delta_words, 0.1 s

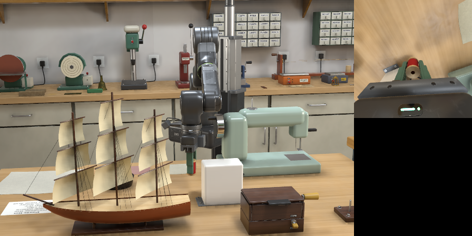R 40 482 1474, 0 100 0, 25 0 97, 30. Camera 561, 0 21 98, 100 2 0

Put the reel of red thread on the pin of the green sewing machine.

R right 16 up 50 away 14 tipaway 0 close 10
